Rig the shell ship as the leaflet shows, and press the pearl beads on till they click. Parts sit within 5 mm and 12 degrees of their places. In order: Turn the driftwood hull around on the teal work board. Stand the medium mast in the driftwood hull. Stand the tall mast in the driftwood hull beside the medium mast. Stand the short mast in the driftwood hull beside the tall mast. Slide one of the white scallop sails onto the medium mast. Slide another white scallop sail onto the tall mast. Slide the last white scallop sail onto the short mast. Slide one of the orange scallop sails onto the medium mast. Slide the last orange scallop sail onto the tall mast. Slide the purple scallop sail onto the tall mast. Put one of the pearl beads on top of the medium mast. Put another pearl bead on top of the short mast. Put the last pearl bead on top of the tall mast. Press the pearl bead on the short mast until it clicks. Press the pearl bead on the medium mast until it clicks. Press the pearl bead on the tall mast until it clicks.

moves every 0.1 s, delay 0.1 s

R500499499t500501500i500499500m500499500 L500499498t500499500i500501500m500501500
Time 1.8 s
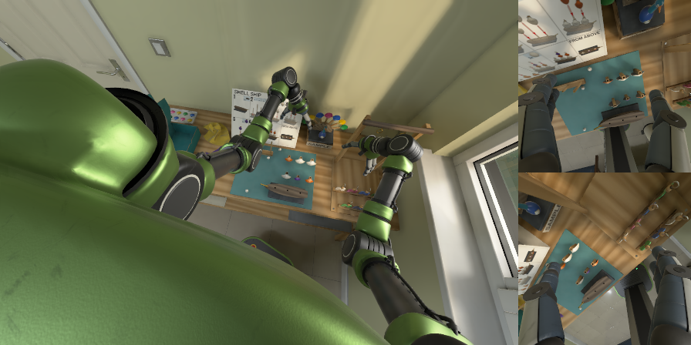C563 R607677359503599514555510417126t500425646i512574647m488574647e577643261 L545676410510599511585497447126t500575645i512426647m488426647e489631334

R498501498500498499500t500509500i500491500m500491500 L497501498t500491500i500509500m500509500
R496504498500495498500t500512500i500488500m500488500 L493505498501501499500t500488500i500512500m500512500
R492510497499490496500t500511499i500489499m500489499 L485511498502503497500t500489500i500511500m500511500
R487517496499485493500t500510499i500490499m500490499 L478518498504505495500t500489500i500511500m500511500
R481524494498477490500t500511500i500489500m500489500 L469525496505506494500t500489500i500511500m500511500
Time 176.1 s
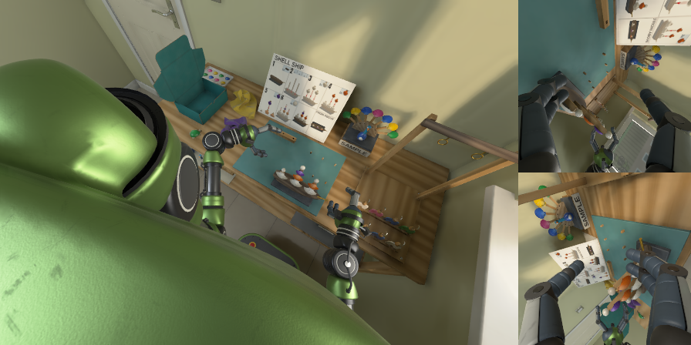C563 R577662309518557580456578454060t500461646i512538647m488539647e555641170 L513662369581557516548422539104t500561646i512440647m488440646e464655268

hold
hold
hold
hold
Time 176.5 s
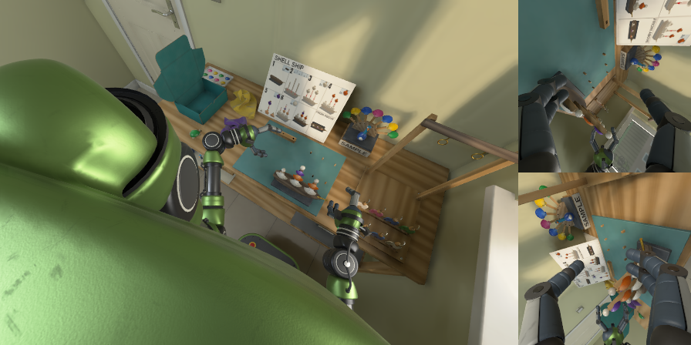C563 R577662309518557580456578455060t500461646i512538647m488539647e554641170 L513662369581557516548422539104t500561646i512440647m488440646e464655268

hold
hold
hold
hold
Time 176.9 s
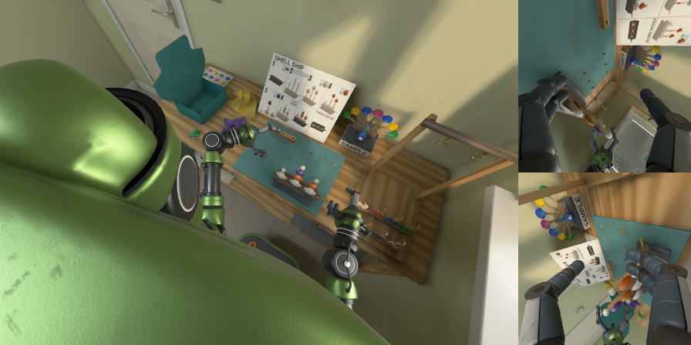C563 R577662309518557580456578455060t500461646i512538647m488539647e555641170 L513662369581557516548422539104t500561646i512440647m488440646e464655268

done
